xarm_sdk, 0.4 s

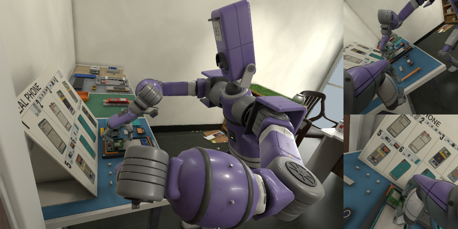R 583 -2 30, 3 0 -100, 100 0 3, 19, tips 17 23 107, 17 69 108, 7 44 65, -10 42 58. L 570 269 57, 0 -4 -100, 0 100 -4, 3, tips 17 -34 106, 18 -60 108, 6 -43 74, -10 -40 66. Base. Camera 643 568 442, -38 -82 -42, -93 34 17
right.set_servo_cartesian([582.6, -1.8, 29.6, 178.5, -0.1, 90.1])
right.set_gripper_position(170)
right.move_thumb(17.1, 22.5, 106.8)
right.move_index(16.8, 69.4, 108.5)
right.move_middle(6.7, 44.2, 65.0)
right.move_ring(-9.8, 41.6, 57.8)
left.set_servo_cartesian([569.9, 269.3, 57.1, -177.8, 0.0, -179.9])
left.set_gripper_position(26)
left.move_thumb(17.5, -34.0, 106.1)
left.move_index(18.2, -60.4, 108.1)
left.move_middle(6.1, -43.4, 73.9)
left.move_ring(-9.7, -40.1, 65.7)
base.move(0.0, 0.0, 0.0)

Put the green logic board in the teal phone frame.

right.set_servo_cartesian([586.2, -24.4, 24.3, 178.6, 0.1, 90.0])
right.set_gripper_position(38)
right.move_thumb(16.6, 25.5, 105.4)
right.move_index(17.3, 64.0, 106.6)
right.move_middle(6.7, 44.6, 64.2)
right.move_ring(-9.8, 41.9, 56.9)
left.set_servo_cartesian([569.9, 269.6, 57.0, -177.9, 0.0, -179.9])
left.set_gripper_position(29)
left.move_index(17.9, -60.0, 108.0)
left.move_middle(6.0, -43.6, 74.1)
left.move_ring(-9.7, -40.1, 65.2)
